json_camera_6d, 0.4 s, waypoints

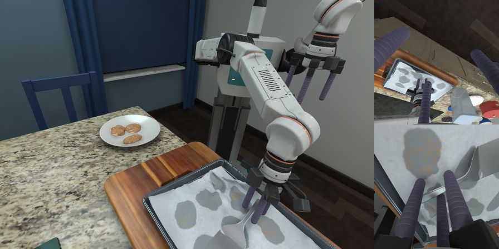R 181 235 520, -19 89 40, -29 34 -89, 39. L 384 -98 645, -7 85 52, 99 10 -3, 116. Camera 515, 7 -85 -52
{"right": {"position": [0.181, 0.235, 0.520], "rotation": [0.936, 0.292, -0.197, -0.294, 0.340, -0.893], "gripper": 0.039}, "left": {"position": [0.384, -0.098, 0.645], "rotation": [0.082, -0.514, 0.854, 0.994, 0.103, -0.034], "gripper": 0.116}}

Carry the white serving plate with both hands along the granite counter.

{"right": {"position": [0.186, 0.178, 0.502], "rotation": [0.938, 0.289, -0.194, -0.287, 0.328, -0.900], "gripper": 0.039}, "left": {"position": [0.384, -0.098, 0.645], "rotation": [0.082, -0.513, 0.854, 0.994, 0.102, -0.034], "gripper": 0.116}}
